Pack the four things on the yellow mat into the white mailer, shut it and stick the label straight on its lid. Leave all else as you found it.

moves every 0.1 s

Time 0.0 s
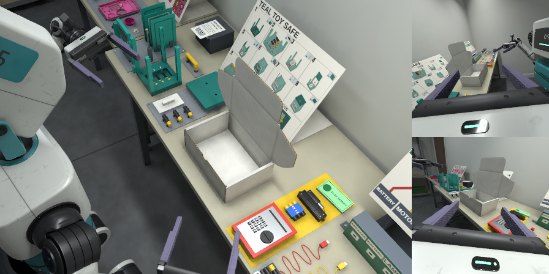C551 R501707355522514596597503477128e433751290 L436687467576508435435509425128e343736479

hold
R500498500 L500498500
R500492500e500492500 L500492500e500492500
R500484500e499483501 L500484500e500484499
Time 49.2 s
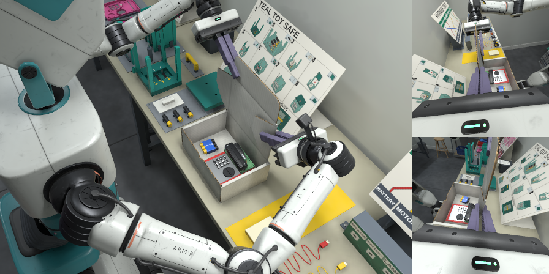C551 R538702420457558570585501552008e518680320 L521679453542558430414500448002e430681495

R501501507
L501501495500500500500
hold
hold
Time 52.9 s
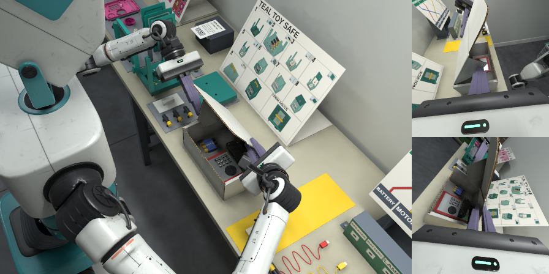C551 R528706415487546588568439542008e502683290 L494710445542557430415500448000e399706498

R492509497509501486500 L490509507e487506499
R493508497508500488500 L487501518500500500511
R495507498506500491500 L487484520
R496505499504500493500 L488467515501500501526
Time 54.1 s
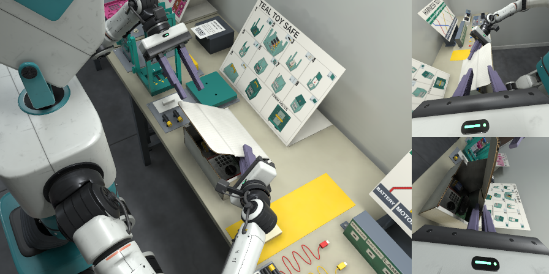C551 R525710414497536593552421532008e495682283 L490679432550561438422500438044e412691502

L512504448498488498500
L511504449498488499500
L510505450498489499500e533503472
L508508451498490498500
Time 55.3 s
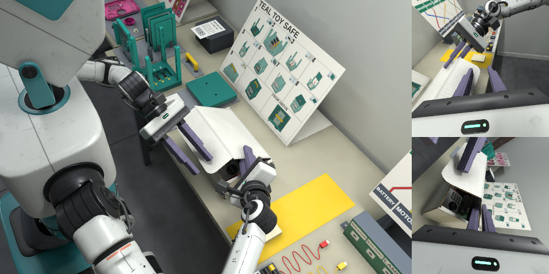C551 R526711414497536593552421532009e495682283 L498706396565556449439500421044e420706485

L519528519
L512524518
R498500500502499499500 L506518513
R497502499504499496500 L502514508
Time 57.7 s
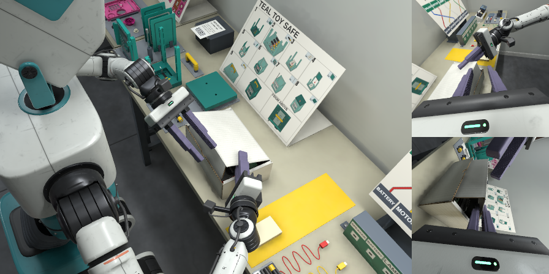C551 R523715412504521598532407519008e486692280 L501701406565558450439500421044e419702491

L526497545500500499500
L526501546
L523503542
L513509527
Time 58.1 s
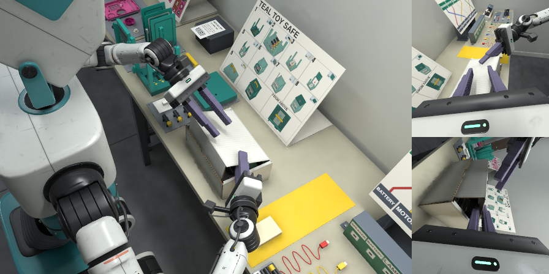C551 R523715412504521598532407519008e486692280 L511701425565557450439500421044e413698497

R500502500500500500518 L503514511
L498512502
hold
hold
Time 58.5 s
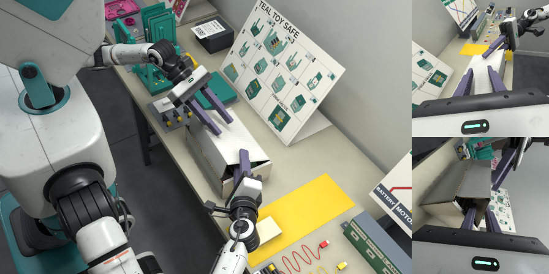C551 R523715412503521598532407519026e486692280 L512705428565557450439501421044e410700498

R501500499 L500501500500500500500
R505500490
R512500479
R519499468
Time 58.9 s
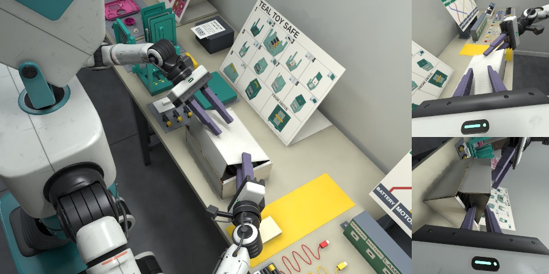C551 R525715408504521598532407519026e483692279 L512705428565557450439500421044e410700498

R524498460
R524491459
R522483462
R517481471e498486492 L499504499
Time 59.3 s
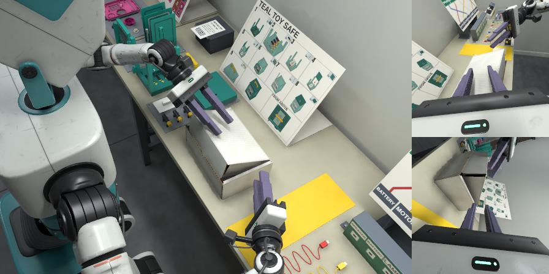C551 R536711391504521598532407519026e479689274 L512705428565557450439500421044e410700498

R511483481e500488495 L497507498
R506490491 L497510497
R502497497 L496512497
L496514497
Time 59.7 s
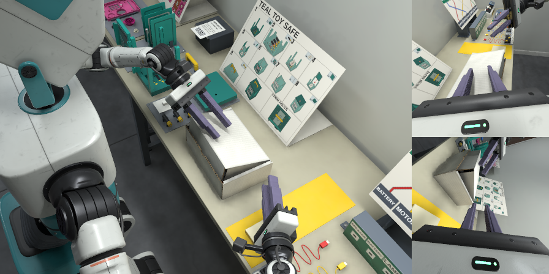C551 R539706386503521598532407519026e479685273 L510709427565557450439500421044e408701497

L497515498
L498515498
R500500500 L498516499
L499514499
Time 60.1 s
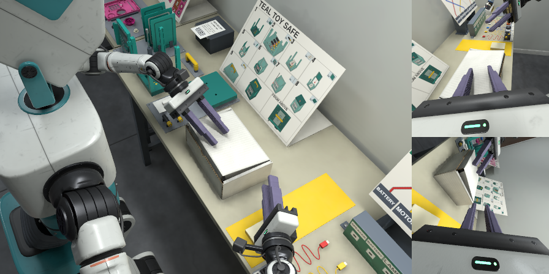C551 R539706386504521598532407519026e478685273 L509715426565557450439500421044e405704497

L499511500
L500508500
L500506500
L500504500
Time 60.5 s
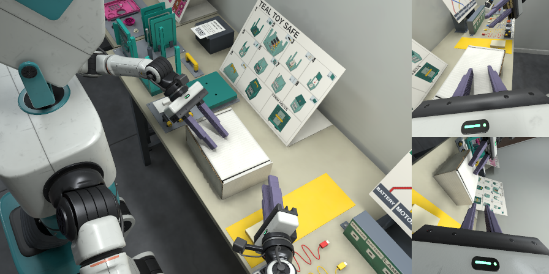C551 R539706386504521598532407519026e478685273 L509719426565557450439500421044e404706496

L500503500
L500502500
L500502500
hold
hold
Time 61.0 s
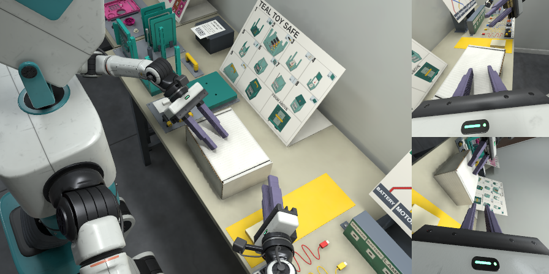C551 R539706386504521598532407519026e478685273 L509720426566557450439501421044e403706496

R496493499 L498492507502500501500
R490485498 L497482516503501502500
R484478496 L497469524505501502500
R481473495 L496463530506501502500
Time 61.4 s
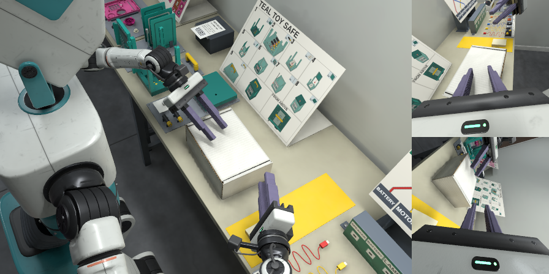C551 R535701385504521598532407519026e475684270 L508712433564560452438503421044e404700500

R480472495 L494460533507501502500
R481474496 L494462536507501503500
R486479497 L493466539508501503500
R490485498 L492470543508501503500
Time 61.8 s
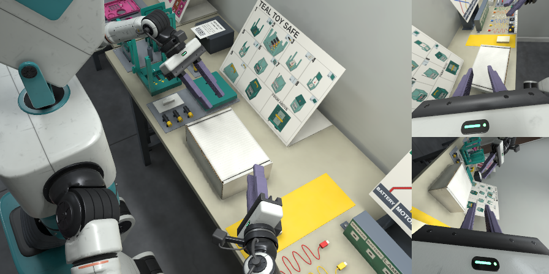C551 R527690383504522598532407519026e468684268 L505696448561567458437509423044e405687507

R495492499 L490477548509501504500
R498498500 L489483550509501504497
L488490552509501503500
L487496554510501503500
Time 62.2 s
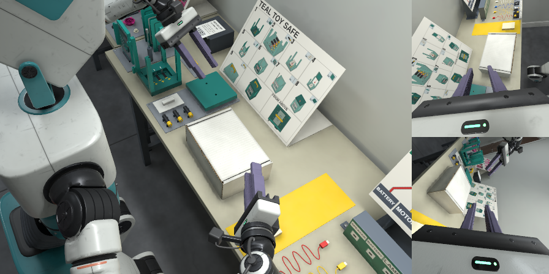C551 R526688382504521598532407519026e468684268 L499688470556575467435516426042e401678512

L487500554510501504500
L487501554510501504500
L486501554510501504500
L486501554510501504497
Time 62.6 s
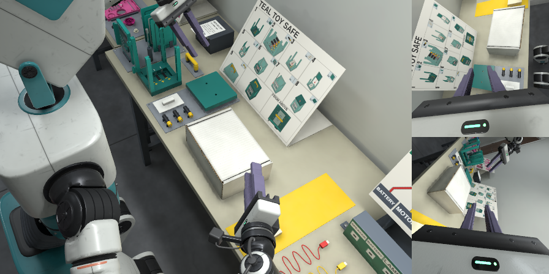C551 R526688382504521598532407519026e468684268 L493688494551583477432523430041e395672514

L487502554510501504500
L487502554510501503500
L487501555510501503500
L486500554510501504500
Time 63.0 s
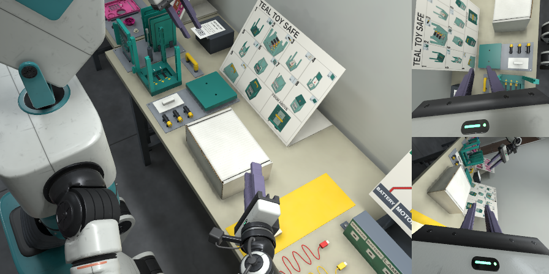C551 R526688382504521598532407519026e468684268 L486688518546588488429528435038e392668515

L487501554510501504500
L487501554510501503497
L488503555510500503500
L490508554511500504500
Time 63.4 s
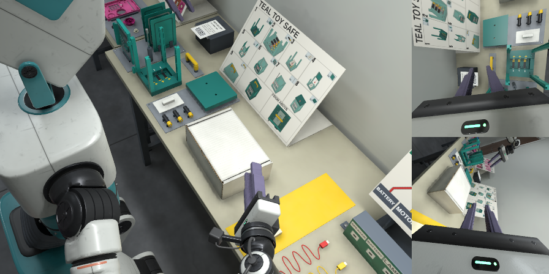C551 R526688382504521598532407519026e468684268 L480689541541591500427533441035e392664516

L496519548512501504500
L503530541512501504500
L510539529511501504500
L514542518510501503500
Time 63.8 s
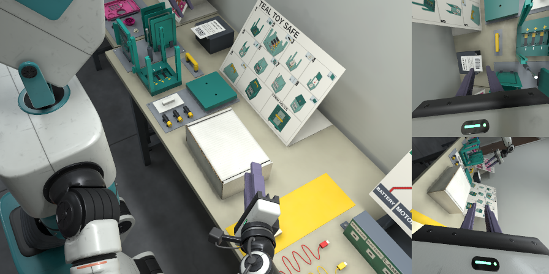C551 R526688382504521598532407519026e468684268 L480701559535593513423537448035e395665515

L513536510508501502500
L510525506505500501500
L506513503
L502504500501500500500
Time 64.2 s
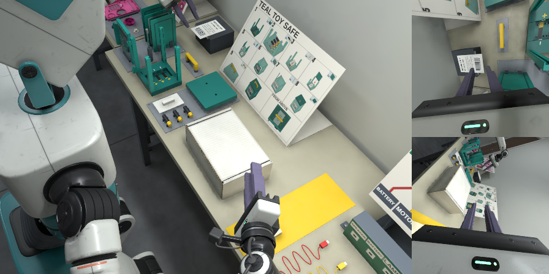C551 R526688382504521598532407519026e468684268 L484712563533592520422539451035e398669514

hold
hold
L504508502
L508516503
